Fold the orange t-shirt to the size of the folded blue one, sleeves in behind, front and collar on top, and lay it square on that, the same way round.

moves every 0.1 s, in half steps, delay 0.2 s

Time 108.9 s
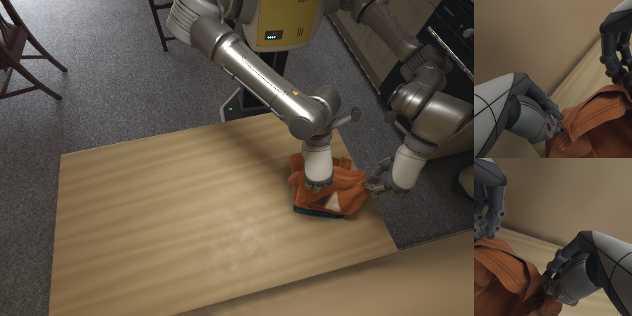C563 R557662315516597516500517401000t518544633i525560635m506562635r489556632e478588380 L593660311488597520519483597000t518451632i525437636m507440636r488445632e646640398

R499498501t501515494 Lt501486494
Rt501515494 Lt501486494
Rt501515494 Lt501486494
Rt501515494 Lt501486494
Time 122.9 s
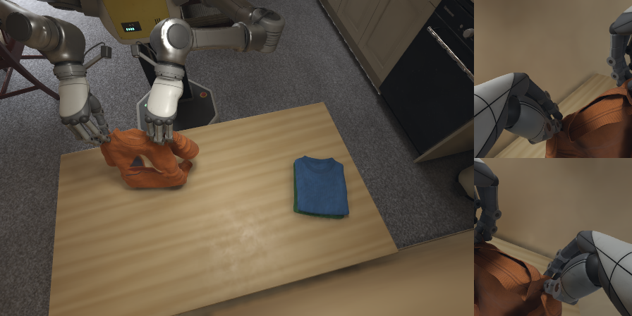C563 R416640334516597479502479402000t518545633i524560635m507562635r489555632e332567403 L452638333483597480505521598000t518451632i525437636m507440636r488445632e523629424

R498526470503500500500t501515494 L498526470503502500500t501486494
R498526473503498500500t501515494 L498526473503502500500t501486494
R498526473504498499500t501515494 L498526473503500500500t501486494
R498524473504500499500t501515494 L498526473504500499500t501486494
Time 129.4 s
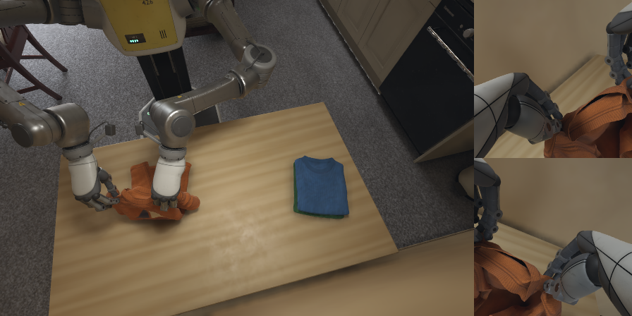C563 R415669303516599494504493400000t518545633i524560635m507562635r489555632e338585374 L451668303484598494507508599000t518451632i525437636m507440636r488445632e517641399

R490498527t501515494 L489500526t501486494 B513502500
R490498524t501515494 L489498526t501486494 B512502500
R493498521t501515494 L493496524t501486494 B511502500
R496498521t501515494 L494496520t501486494 B509502500
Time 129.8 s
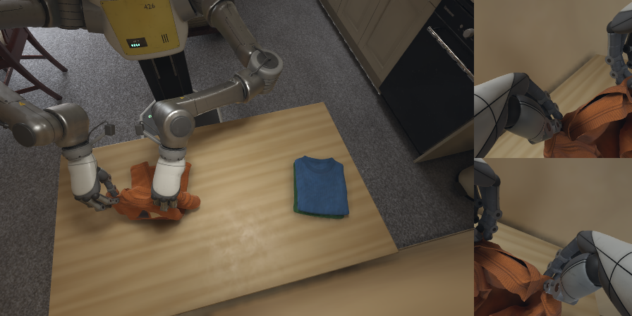C563 R415669303516599494504493400000t518545633i524560635m507562635r489555632e337583370 L451668303484598494507507599000t518451632i525437636m507440636r488445632e521642395

R496498518t501515494 L496498516t501486494 B508501500
R494498514t501515494e501496501 L494498514t501486494 B506501500
R496498510t501515494 L496498510t501486494 B504501500
R499498507t501515494 L499498507t501486494 B503500500
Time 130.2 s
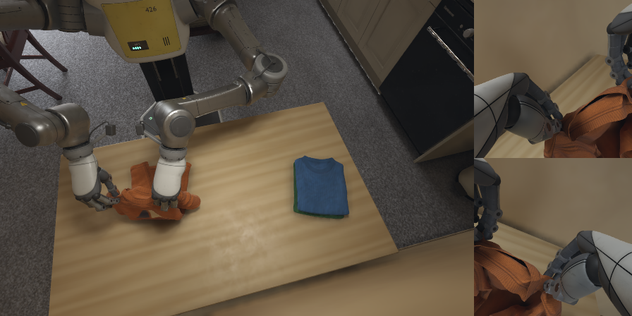C563 R415669303516599494504493400000t518545633i524560635m507562635r489555632e336582368 L452668303483598494507507599000t518451632i525437636m507440636r488445632e524643392

Rt501515494 L500498506t501486494
Rt501515494 Lt501486494
Rt501515494 Lt501486494
Rt501515494 Lt501486494
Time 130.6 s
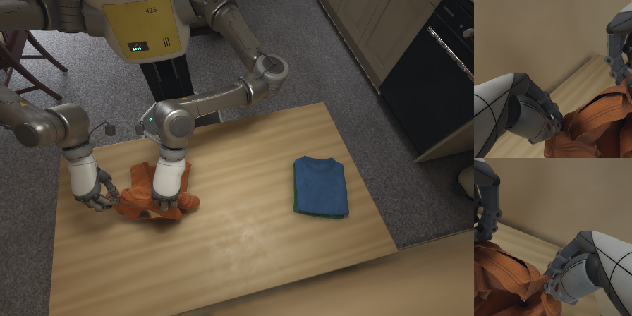C563 R415669303516599494504493400000t518545633i524560635m507562635r489555632e337581367 L451668302484598494507507599000t518451632i525437636m507440636r488445632e525643391

Rt501515494 Lt501486494
R500498503t501515494 Lt501486494
Rt501515494 Lt501486494
Rt501515494 Lt501486494
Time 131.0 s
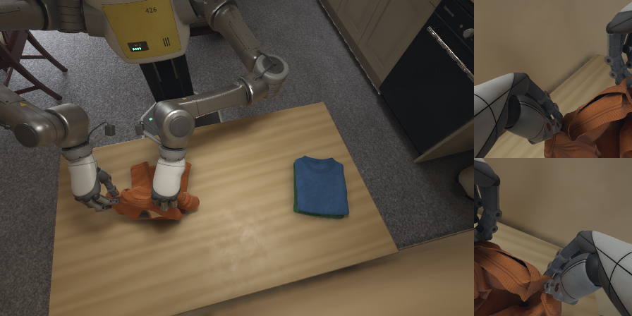C563 R415669303516599494504493400000t518545633i524560635m507562635r489555632e337581367 L451668302484598494507507599000t518451632i525437636m507440636r488445632e525643391

Rt501515494 Lt501486494
Rt501515494 Lt501486494
Rt501515494 Lt501486494
Rt501515494 Lt501486494
Rt501515494 Lt501486494
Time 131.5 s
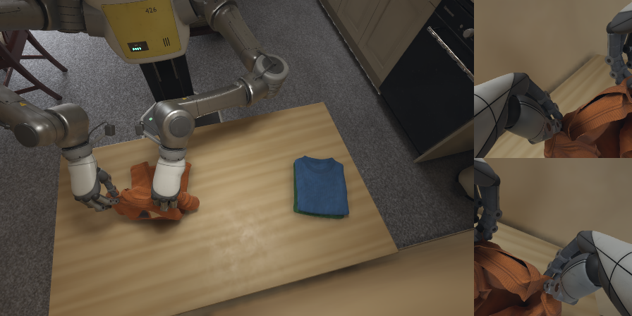C563 R415669303516599494504493400000t518545633i524560635m507562635r489555632e337581367 L451668302484598494507507599000t518451632i525437636m507440636r488445632e525643391

Rt501515494 Lt501486494
R499498504t501515494 L499498504t501486494
R497498508t501515494 L499498507t501486494 B502501500
R496498513t501515494 L496498513t501486494 B505501500
R496498516t501515494 L494498517t501486494 B508502500
R492500520t501515494 L492500520t501486494 B510503500
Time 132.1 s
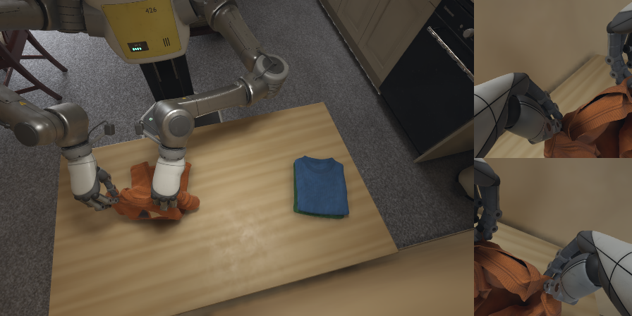C563 R415669303516599494504493400000t518545633i524560635m507562635r489555632e337581367 L451668303484598494507507599000t518451632i525437636m507440636r488445632e525643390

R489498523t501515494 L489498523t501486494 B512503500
R489496526t501515494 L489498526t501486494 B514503500
R486498528t501515494 L487498527t501486494 B514503500
R487500530t501515494 L487498527t501486494 B514503500
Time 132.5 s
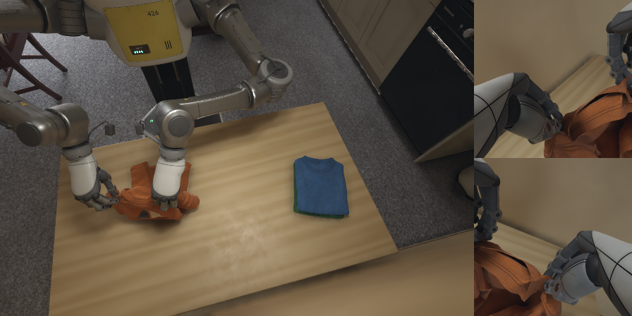C563 R415669303516599494504493400000t518545633i524560635m507562635r489555632e336580365 L451668303483598494507507599000t518451632i525437636m507440636r488445632e528644387

R489498528t501515494 L487496527t501486494 B513504500
R489496526t501515494 L489496526t501486494 B513504500
R492498523t501515494 L492498523t501486494 B511503500
R493498518t501515494 L493498518t501486494 B509502500
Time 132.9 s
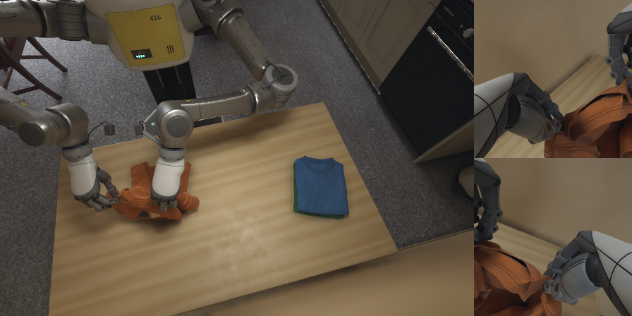C563 R415669303516599494504493400000t518545633i524560635m507562635r489555632e335578361 L451668302484598494507507599000t518451632i525437636m507440636r488445632e531644382

R493498513t501515494 L494500514t501486494 B506501500
R496498510t501515494 L496498510t501486494 B504501500
Rt501515494 Lt501486494
Rt501515494 Lt501486494
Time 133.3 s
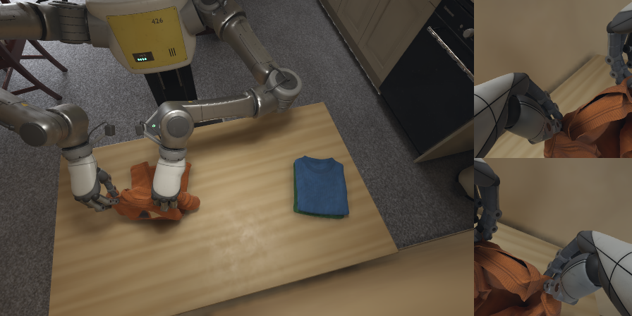C563 R415669303516599494504493400000t518545633i524560635m507562635r489555632e335578359 L451668302483598494507507599000t518451632i525437636m507440636r488445632e534645379

Rt501515494 Lt501486494
Rt501515494 Lt501486494
Rt501515494 Lt501486494
Rt501515494 Lt501486494
Rt501515494 Lt501486494
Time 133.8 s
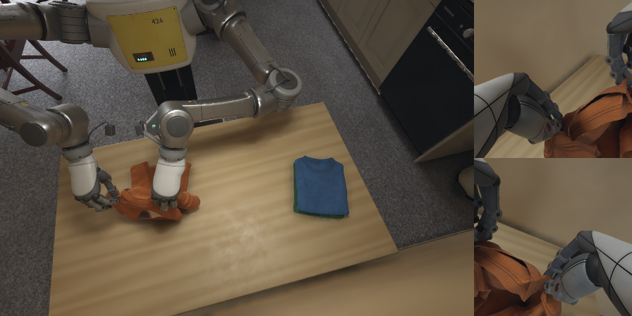C563 R415669303516599494504493400000t518545633i524560635m507562635r489555632e335578359 L451668302484598494507507599000t518451632i525437636m507440636r488445632e534645378

Rt501515494 Lt501486494
Rt501515494 Lt501486494
Rt501515494 Lt501486494
Rt501515494 Lt501486494
Rt501515494 Lt501486494
R500504497t501515494 L499504496t501486494
R499510490t501515494 L499510487501502499500t501486494
R498514482t501515494 L498516482t501486494
R500516480501500499500t501515494 L497518480t501486494
R500518480t501515494 L500520480501500501500t501486494
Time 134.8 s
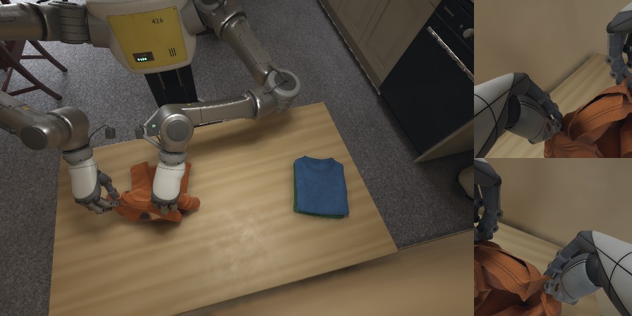C563 R415671301516599494504493400000t518545633i524560635m507562635r489555632e335579358 L451670300484599495508506599000t518451632i525437636m507440636r488445632e533645378

R500518480501500501500t501515494 L501520479t501486494
R500520477501500501500t501515494 L500520477500500500500t501486494
R500522477t501515494 L500522475501500499500t501486494
R500522475t501515494 L500522475t501486494
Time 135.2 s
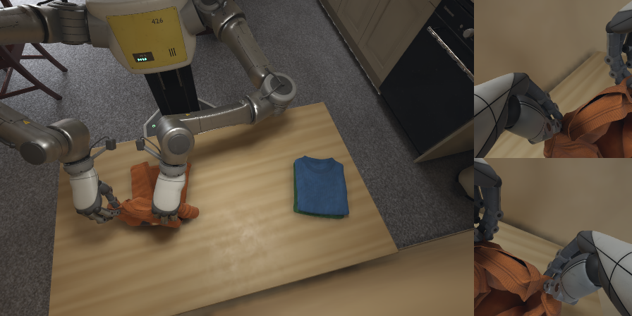C563 R415675296515599496504495400000t518545633i524560635m507562635r489555632e337582355 L451674295484599496508505600000t518451632i525437636m507440636r488445632e530647377

R498522473501500499500t501515494 L500522475500500500500t501486494
R498522473503500500500t501515494 L500524472501500501500t501486494
R498524473t501515494 L500526472t501486494
R501526473t501515494 L500526472501500499500t501486494
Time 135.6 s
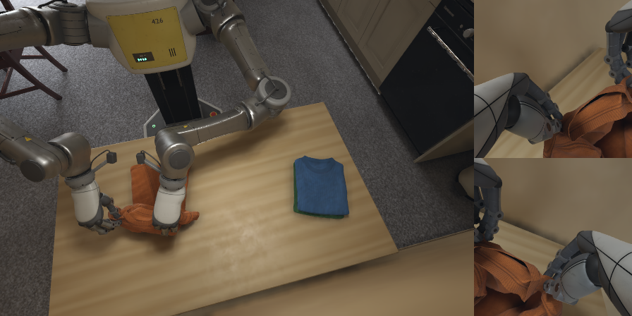C563 R415681290516599497504497400000t518545633i524560635m507561635r489555632e339586352 L451680289484599498508504600000t518451633i525438636m507440636r488445632e527649375

R500526472501500499500t501515494 L500526472501500499500t501486494
R500524472t501515494 L500524472t501486494
R500524472501500501500t501515494 L500526472500500500500t501486494
R500526472501500501500t501515494e520526483 L501526470t501486494
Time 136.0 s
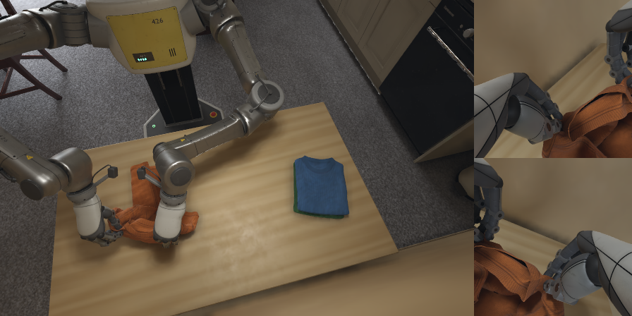C563 R414687283516599499504498400000t518545633i524560635m507561635r489555632e341592349 L450686282484599500509502600000t518451633i525438636m507440636r488445632e522651373

R500526472t501515494e520528483 L500526472501500501500t501486494
R501524473501500499500t501515494e514534483 L501526473503500500500t501486494
R498524473t501515494e513534484 L501526473t501486494
R498524473500498500500t501515494 L500526472t501486494
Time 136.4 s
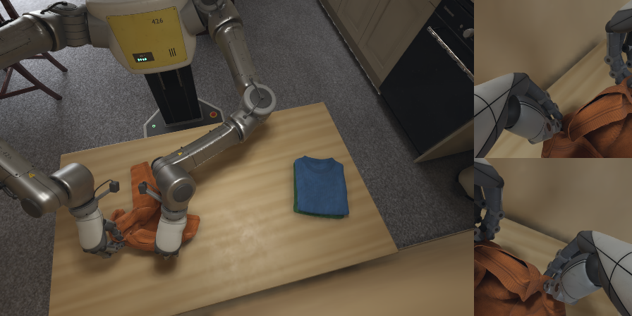C563 R414693276515599501505500400000t518545633i524560635m507561635r489555632e344597345 L450693275484599502509500600000t518451633i525438636m507440636r488445632e516653371

R500524475500498500500t501515494 L500524475500500500500t501486494
R501524476t501515494 L498522476t501486494
R501522476501500499500t501515494 L501522476501500499500t501486494
R500522477t501515494 L501522476t501486494
